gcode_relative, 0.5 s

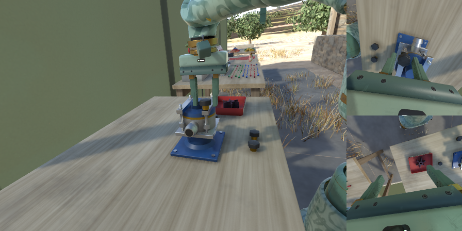R 399 -244 369, 0 0 -100, 0 100 0, 110. L 526 259 164, 0 0 -100, 100 6 0, 41. Base. Camera 401 707 309, 42 -83 -36, -91 -41 -11

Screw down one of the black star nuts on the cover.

T2 G91 G1 X-0.2 Y0.0 Z-0.3 A-0.4 B0.0 C26.9 S5.4
